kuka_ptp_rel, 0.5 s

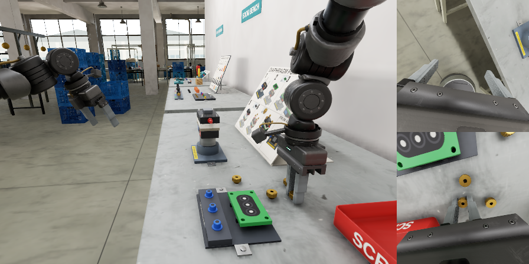R joints 60 48 -97 75 -56 -12 -15, 478 -430 16, 0 0 -100, 76 64 0, 20. L joints -6 2 -16 121 0 -90 16, 426 157 111, 40 -11 -91, -3 -99 11, 110. Torso joints 912. Base. Camera -7 -512 298, 79 54 -29, 56 -83 -2

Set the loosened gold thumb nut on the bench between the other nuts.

R: PTP_REL {A1 -0.17, A2 -0.06, A3 0.09, A4 -0.55, A5 0.15, A6 0.47, A7 -0.04}
R: GRIP(35.5)
L: PTP_REL {A1 0.04, A2 0.12, A3 -0.17, A4 0.03, A5 -0.02, A6 -0.03, A7 0.22}
